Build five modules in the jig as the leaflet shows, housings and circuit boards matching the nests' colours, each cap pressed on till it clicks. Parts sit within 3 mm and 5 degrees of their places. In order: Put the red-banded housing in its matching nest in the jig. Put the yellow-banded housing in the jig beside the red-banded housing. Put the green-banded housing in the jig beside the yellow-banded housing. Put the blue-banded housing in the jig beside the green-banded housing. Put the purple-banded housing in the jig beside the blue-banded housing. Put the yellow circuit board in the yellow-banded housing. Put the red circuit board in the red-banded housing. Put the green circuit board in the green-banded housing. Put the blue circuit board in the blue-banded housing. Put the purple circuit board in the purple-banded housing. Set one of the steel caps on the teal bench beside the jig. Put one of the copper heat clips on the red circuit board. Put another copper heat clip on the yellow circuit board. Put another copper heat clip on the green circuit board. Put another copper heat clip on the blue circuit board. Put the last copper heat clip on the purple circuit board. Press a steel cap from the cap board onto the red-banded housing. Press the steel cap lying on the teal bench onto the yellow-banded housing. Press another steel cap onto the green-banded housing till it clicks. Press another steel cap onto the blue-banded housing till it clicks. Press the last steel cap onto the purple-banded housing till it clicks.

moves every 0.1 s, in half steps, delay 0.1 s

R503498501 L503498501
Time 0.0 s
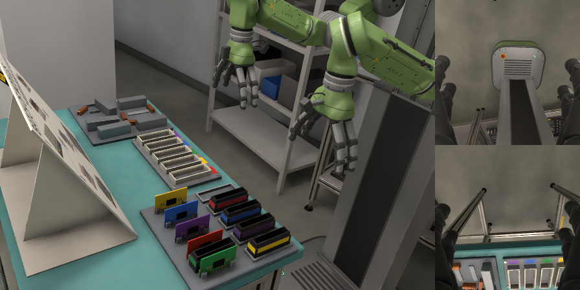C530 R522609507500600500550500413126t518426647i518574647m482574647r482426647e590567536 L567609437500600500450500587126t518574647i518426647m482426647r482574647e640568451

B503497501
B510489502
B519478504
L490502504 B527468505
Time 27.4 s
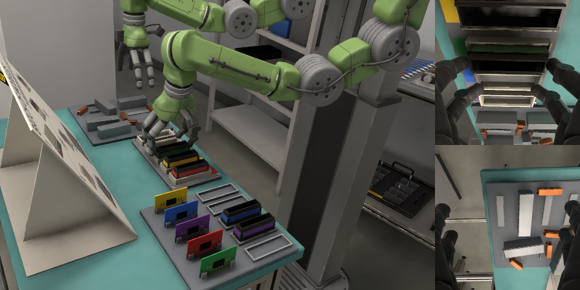C530 R450611530500600500554500416126t518426647i518574647m482574647r482426647e523568546 L482625461488598519415500447092t518554647i518446647m482457647r482544647e564578462

Lt500498500i500502500
hold
hold
L502488499r500501500
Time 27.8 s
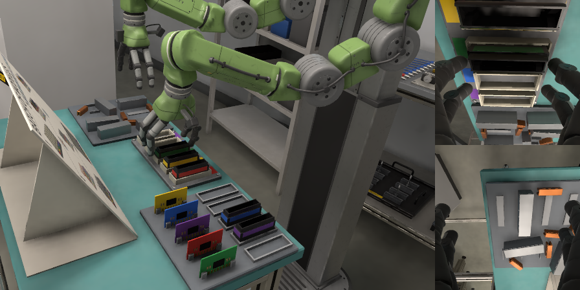C530 R450611530500600500554500416126t518426647i518574647m482574647r482426647e523568546 L482625461488597519415500447091t518554647i518446647m482447646r482552647e564578462

L502468499
L507462493
L517470482
L534482460
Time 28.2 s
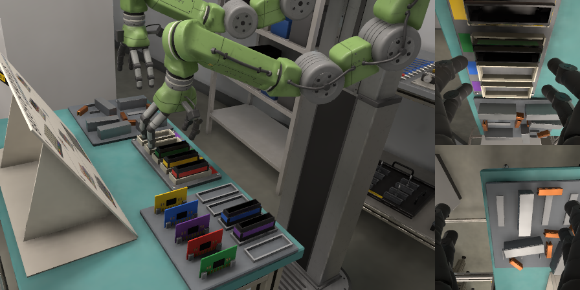C530 R450611530500600500554500416126t518426647i518574647m482574647r482426647e523568546 L483619459488597519415500447091t518553647i518446647m482447646r482553647e564576461

L553492431
L569498411
L575500402
L578500399503502501500
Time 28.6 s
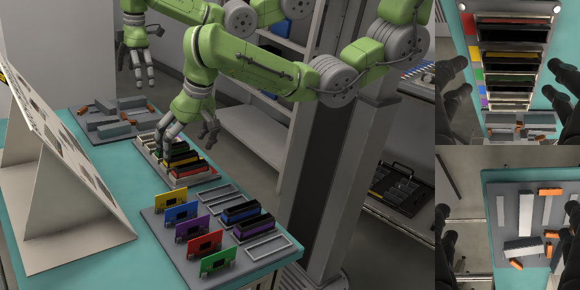C530 R450611530500600500554500416126t518426647i518574647m482574647r482426647e523568546 L496617441488597519415500447091t518553647i518447647m482447646r482553647e573576457

L577500397
L577500397
L576500400
L569500411500500500500
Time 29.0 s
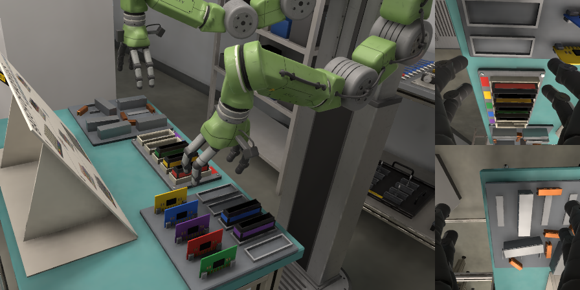C530 R450611530500600500554500416126t518426647i518574647m482574647r482426647e523568546 L515617416487597521415500447091t518553647i518447647m482447646r482553647e580574452

L557500426
L538506452
L519510478
L507512493
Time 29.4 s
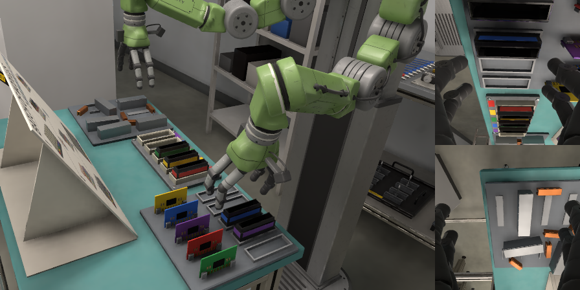C530 R450611530500600500554500416126t518426647i518574647m482574647r482426647e523568546 L522619407487597521415500447091t518553647i518447647m482447646r482553647e582573449

hold
hold
hold
L501514502500502500500
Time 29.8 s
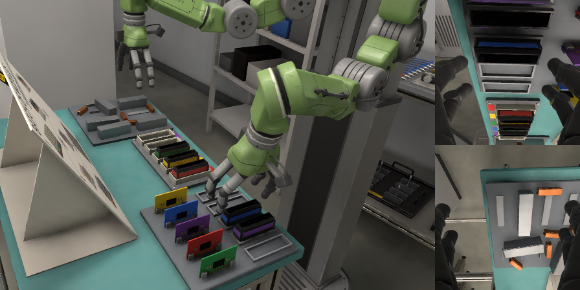C530 R450611530500600500554500416126t518426647i518574647m482574647r482426647e523568546 L522620407487597521415500447091t518553647i518447647m482447646r482553647e582574449

L501528502
L501526502
L501516502
L503506501
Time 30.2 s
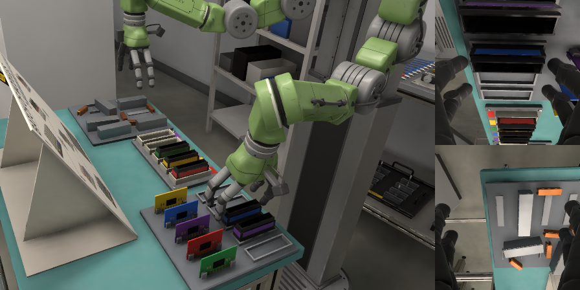C530 R450611530500600500554500416126t518426647i518574647m482574647r482426647e523568546 L521625407487597521414500448091t518553647i518447647m482447646r482553647e582576449

hold
hold
Lt500497500i500501499m500503500r500497500
Lt500491500i500507499m500506500r500492500
Lt500490500i500510500r500495500
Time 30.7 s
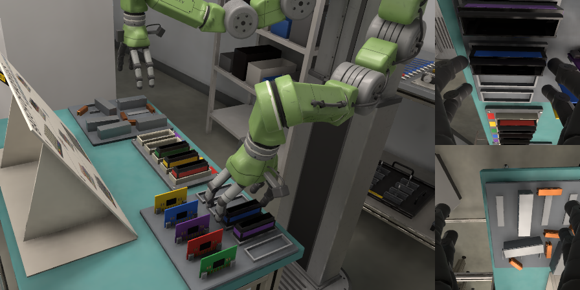C530 R450611530500600500554500416126t518426647i518574647m482574647r482426647e523568546 L522625407487597521415500448088t518552647i518448647m482449646r482552647e582576449

Lt500498500i500506500m500506500r500495500
Lt500505500i500501500m500501500r500499500
Lt500490500i500520499m500519499r500480499
Lt500474497i500540492m500538492r500461492
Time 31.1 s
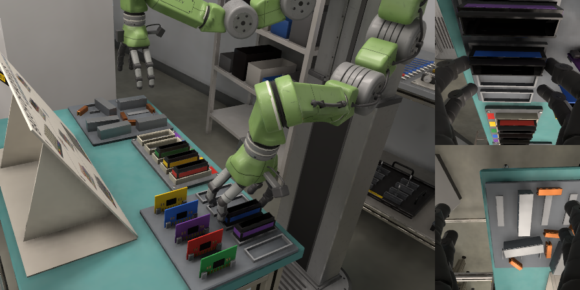C530 R450611530500600500554500416126t518426647i518574647m482574647r482426647e523568546 L522625407487597521415500448082t518550647i518452646m482454646r482546647e582576449

Lt500463492i500552484m500549484r500451483
L501496502t500468494i500546488m500529490r500471490
L501480502t500467494i500543489m500508498r500493498
L501460502t500475497i500534494m500491506r500509506
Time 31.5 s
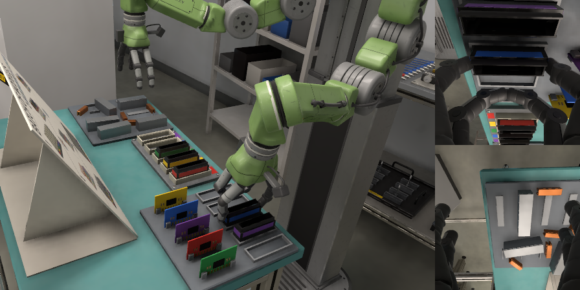C530 R450611530500600500554500416126t518426647i518574647m482574647r482426647e523568546 L522624407487597521415500448076t518547647i518455646m482494638r482506637e582575449

L496450512t500482499i500525497m500484507r500516507
L484450527t500485499i500521498m500482506r500518506
L464466551t500488499i500518498m500485503r500515503
L447488577t500490499i500515499m500489501r500511501
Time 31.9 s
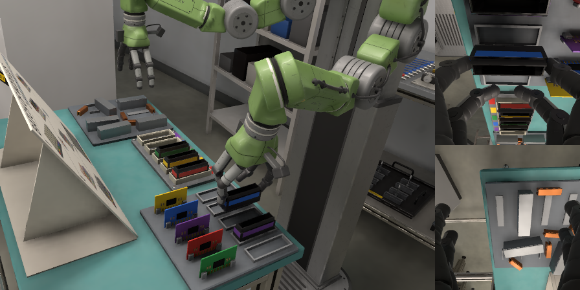C530 R450611530500600500554500416126t518426647i518574647m482574647r482426647e523568546 L519614411487597521415500448077t518547647i518454647m482478645r482522645e580572451

L436500590t500491500i500513499m500492501r500508501
L431498596500498500500t500492500i500512500m500494501r500507501
L430498599i500511500m500495501r500505501
L430498599t500493500m500496500r500504500
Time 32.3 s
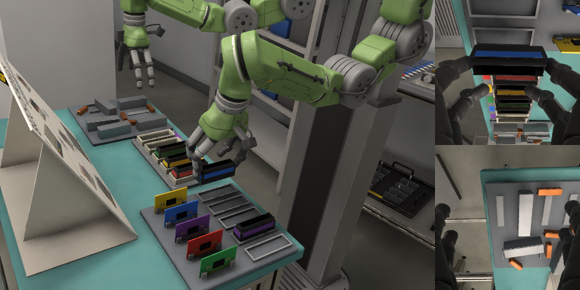C530 R450611530500600500554500416126t518426647i518574647m482574647r482426647e523568546 L504614431488597520415500447078t518548646i518453647m482468646r482532646e575575455

L430498599i500510499m500497500r500503500
L430498599i500510500
L431498596502498503500m500498500
L433498592t500494500r500501500
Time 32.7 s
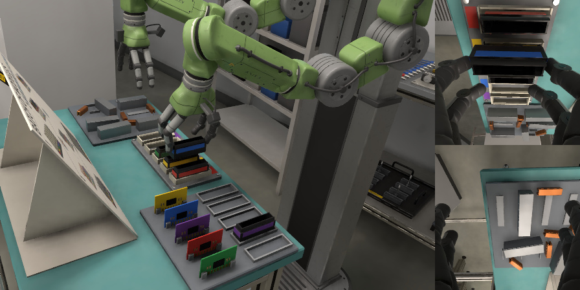C530 R450611530500600500554500416126t518426647i518574647m482574647r482426647e523568546 L488614453488597520415501447079t518548646i518453647m482465646r482535646e566576460

L445504578t500493500
L463512557t500492500i500512499m500502500r500498500
L480520529t500491500i500514499m500504500r500496500
L494524509
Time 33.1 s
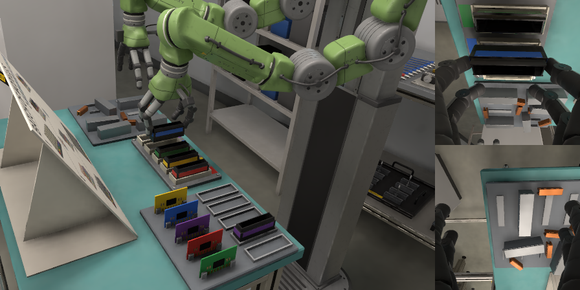C530 R450611531500600500554500416126t518426647i518574647m482574647r482426647e523568546 L477616468488597521415500447078t518548646i518453647m482465646r482535646e559576464

L500516500m500502500r500499500
Lt500492500i500512500m500499500r500501500
Li500511500m500498500r500502500
L503500501t500493500r500502500
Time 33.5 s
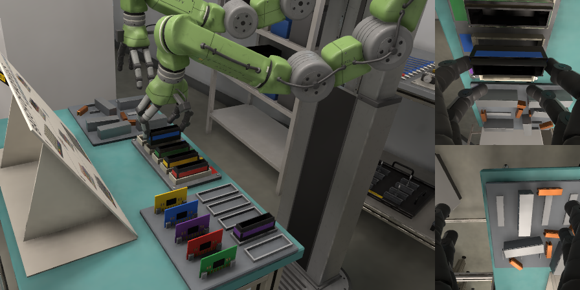C530 R450611530500600500554500416126t518426647i518574647m482574647r482426647e523568546 L476619469487597521415500447078t518548646i518453647m482467646r482533646e559577464

Li500510499m500498500r500503500
L504506500t500494500m500498500
L504512500497500499500
L504516500i500510500
